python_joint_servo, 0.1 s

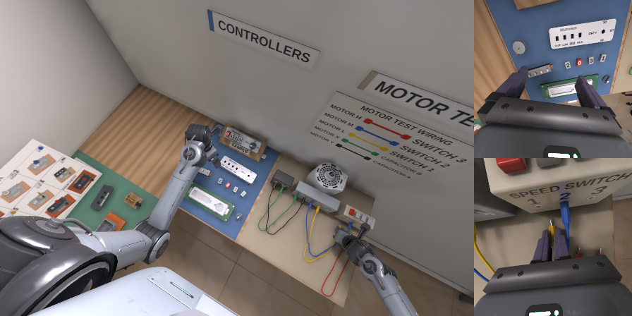R joints 17 51 -63 74 -14 -23 -103, 436 -396 18, 42 1 -91, 2 -100 0, 11. L joints -2 -1 4 103 14 -99 141, 420 273 180, 3 -6 -100, -37 -93 5, 94. Torso joints 654. Base. Camera 209 26 959, 32 17 -93, 47 -88 0
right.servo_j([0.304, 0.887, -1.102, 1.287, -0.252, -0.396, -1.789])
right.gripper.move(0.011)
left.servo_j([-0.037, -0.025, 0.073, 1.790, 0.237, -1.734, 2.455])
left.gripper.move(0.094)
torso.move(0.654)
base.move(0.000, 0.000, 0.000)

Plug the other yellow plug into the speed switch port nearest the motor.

right.servo_j([0.303, 0.897, -1.100, 1.304, -0.257, -0.403, -1.784])
right.gripper.move(0.000)
base.move(0.000, 0.000, 0.001)
